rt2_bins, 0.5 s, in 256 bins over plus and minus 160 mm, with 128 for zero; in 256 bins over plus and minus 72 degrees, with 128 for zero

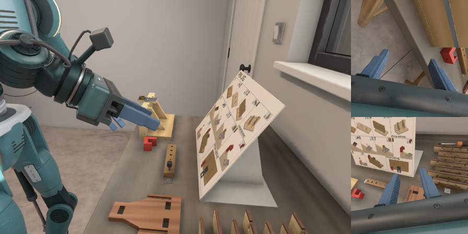R 478 -270 1084, 81 29 -51, 34 -94 1, 39. L 331 155 874, 64 -8 -76, 51 -70 50, 77. Base. Camera 504 -651 1240, 6 93 -37, 100 -5 5

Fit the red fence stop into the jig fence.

0 128 128 128 128 128 128 164 179 61 143 172 121 93 76 128 128 128
